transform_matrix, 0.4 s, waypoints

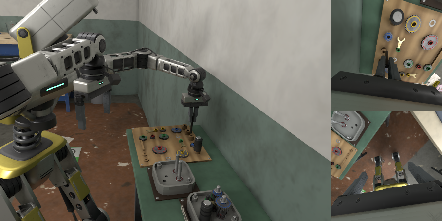R 289 -37 288, 0 0 -100, 0 -100 0, 110. L 463 442 115, 0 0 -100, -82 -57 0, 9. Base. Camera 719 -609 621, -32 86 -40, 93 37 5
right matrix: 1.000 -0.001 0.000 0.289 -0.001 -1.000 0.001 -0.037 0.000 -0.001 -1.000 0.288; gripper: 0.110
left matrix: 0.570 -0.822 0.000 0.463 -0.822 -0.570 -0.002 0.442 0.002 0.001 -1.000 0.115; gripper: 0.009
base: 0.000 0.000 0.000

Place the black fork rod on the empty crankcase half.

right matrix: 1.000 -0.001 0.000 0.289 -0.001 -1.000 0.001 -0.038 0.000 -0.001 -1.000 0.288
left matrix: 0.569 -0.822 -0.003 0.463 -0.822 -0.569 -0.002 0.304 0.000 0.003 -1.000 0.138; gripper: 0.000
